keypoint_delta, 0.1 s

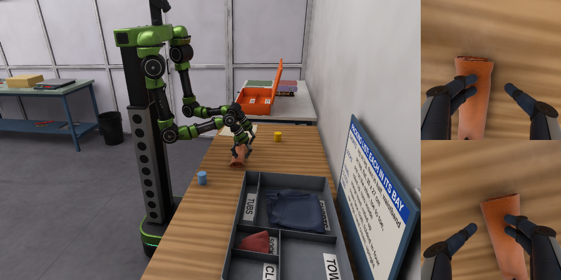R 150 784 1434, 1 100 2, -95 1 31, 46, tips 0 -32 145, 12 31 147, -12 31 147. L 193 783 1611, 0 100 -2, 99 0 -14, 46, tips 0 32 145, 12 -31 147, -12 -31 146. Base. Camera 849, -2 42 91, 100 5 0

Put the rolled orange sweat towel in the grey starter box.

R500500500505501498496501501t500500500i500500500m500500500 L501500500495501500504501499t500501500i500500499m500501500 B500500500
